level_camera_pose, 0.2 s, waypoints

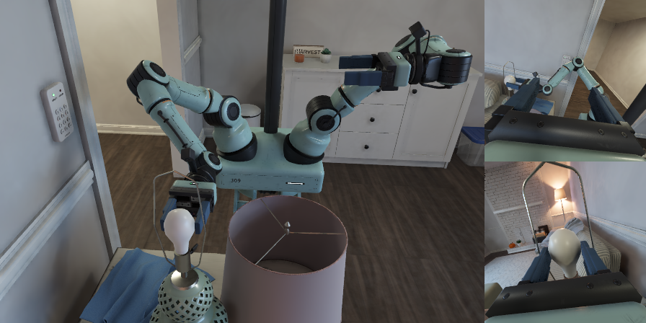R -115 466 560, -13 -1 -99, -99 1 13, 58. L 240 224 808, -99 7 11, 11 -6 99, 94. Camera 1511, 1 50 87, 100 -1 0
R471617390487499401401501513058 L560556452401507511511494599094

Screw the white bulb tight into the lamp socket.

R472617390456500410410500544057
